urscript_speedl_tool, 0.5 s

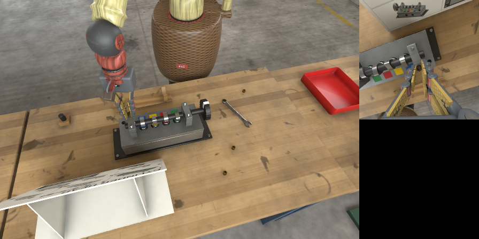R -178 557 431, -1 100 -1, -100 -1 4, 12. Base. Camera 705, -1 82 58, 100 1 0

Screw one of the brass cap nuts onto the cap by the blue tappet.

speedl(in_tool([0.000, 0.000, -0.002, 0.00, 0.00, 0.03]), a=5)
rq_move(203)
set_base([0.000, 0.000, 0.000])
